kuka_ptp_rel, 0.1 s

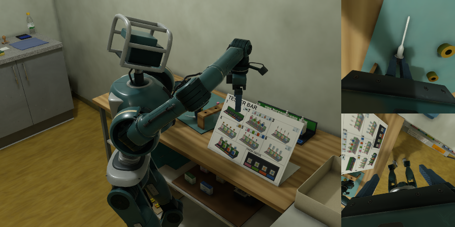R joints 134 18 -102 84 -49 98 -116, 413 -49 446, 0 0 -100, 0 -100 0, 110. L joints -44 46 42 111 62 -87 140, 230 521 27, 9 -5 -99, 49 87 0, 11. Torso joints 439. Base. Camera 341 -1232 1073, -13 86 -50, 99 13 -4

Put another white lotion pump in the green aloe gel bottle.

R: PTP_REL {A1 -0.01, A2 -0.04, A3 0.00, A4 -0.05, A5 0.00, A6 0.01, A7 -0.01}
L: PTP_REL {A1 -0.07, A2 0.44, A3 1.45, A4 0.70, A5 0.85, A6 -1.48, A7 0.36}
L: GRIP(0.0)
